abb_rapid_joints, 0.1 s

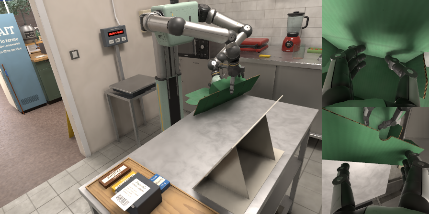R joints 89 10 -108 68 -59 24 41, 570 38 1015, -16 35 -92, -34 86 39, 126, tips 0 -75 145, 23 75 146, 0 74 146, -23 73 147. L joints 63 36 -120 116 -1 -61 27, 450 56 887, 59 -22 -78, 11 97 -20, 45, tips 0 33 145, 23 -31 147, 0 -30 147, -23 -31 147. Torso joints 886. Base. Camera 1394 -991 1516, -78 45 -44, 55 83 -11
T_ROB_R: MoveAbsJ [89.3,10.0,-108.2,68.2,-58.7,24.3,41.2], vmax, fine, tool0;
T_ROB_R: g_MoveTo 126.1;
T_ROB_R: Set_thumb [0.0,-75.4,145.4];
T_ROB_R: Set_index [23.0,75.1,145.7];
T_ROB_R: Set_middle [0.0,74.1,146.4];
T_ROB_R: Set_ring [-23.0,73.5,147.0];
T_ROB_L: MoveAbsJ [62.6,36.0,-119.8,115.7,-1.4,-61.3,27.4], vmax, fine, tool0;
T_ROB_L: g_MoveTo 45.3;
T_ROB_L: Set_thumb [0.0,32.6,145.0];
T_ROB_L: Set_index [23.0,-31.2,146.5];
T_ROB_L: Set_middle [0.0,-30.4,146.8];
T_ROB_L: Set_ring [-23.0,-30.5,146.8];
Set_torso [885.7];
Set_base [0.0,0.0,0.0];

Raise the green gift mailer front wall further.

T_ROB_R: MoveAbsJ [90.5,9.1,-107.8,71.7,-63.1,23.1,46.0], vmax, fine, tool0;
T_ROB_R: Set_thumb [0.0,-75.3,145.5];
T_ROB_R: Set_index [23.0,74.1,145.8];
T_ROB_R: Set_middle [0.0,73.3,146.8];
T_ROB_R: Set_ring [-23.0,73.0,147.1];
T_ROB_L: MoveAbsJ [62.4,35.6,-120.4,114.7,-0.9,-60.7,27.2], vmax, fine, tool0;
T_ROB_L: g_MoveTo 48.9;
T_ROB_L: Set_thumb [0.0,36.3,145.9];
T_ROB_L: Set_index [23.0,-32.0,147.7];
T_ROB_L: Set_middle [0.0,-30.8,146.9];
T_ROB_L: Set_ring [-23.0,-30.8,146.9];
